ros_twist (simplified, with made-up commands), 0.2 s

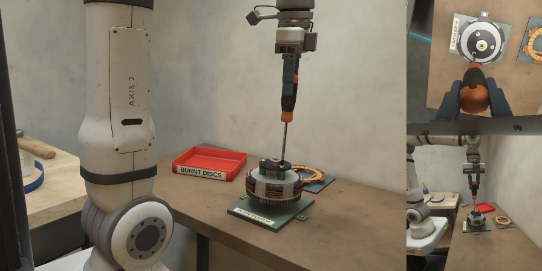R 442 2 290, 1 -1 -100, 90 44 1, 31. Camera -158 -445 384, 61 75 -26, 78 -63 2

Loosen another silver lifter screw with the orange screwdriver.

twist: {linear: {x: 0.005, y: 0.005, z: 0.000}, angular: {x: 0.01, y: -0.02, z: 2.21}}
gripper: {position: 0.000}
